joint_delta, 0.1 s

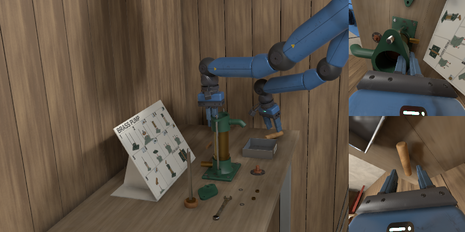R joints 18 18 60 -19 -84 110, 463 -417 847, -20 -28 -94, 82 -57 0, 52. L joints -21 46 40 1 -89 -69, 634 3 988, -4 0 -100, 100 0 -4, 11. Torso joints 830. Base. Camera 141 1584 1497, 37 -89 -27, -93 -37 -6

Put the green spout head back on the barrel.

L502474549507501503489 B500500500
